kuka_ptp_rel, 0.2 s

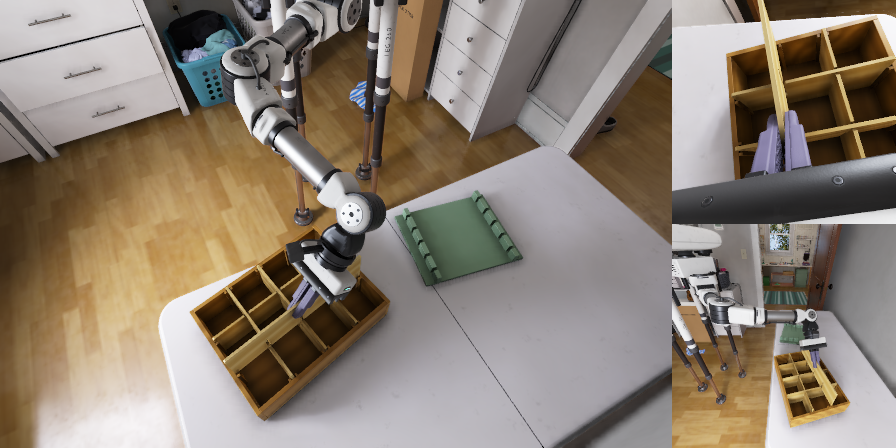R joints 36 94 -99 77 -126 85 97, 939 -95 886, 42 -52 -74, -78 -62 0, 5. Torso joints 597. Base. Camera 1195 -25 1545, -55 1 -83, 3 100 -1

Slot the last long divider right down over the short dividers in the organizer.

PTP_REL {A1 -0.13, A2 -0.71, A3 -0.60, A4 -0.19, A5 -0.53, A6 -0.53, A7 0.46}
GRIP(0.1)
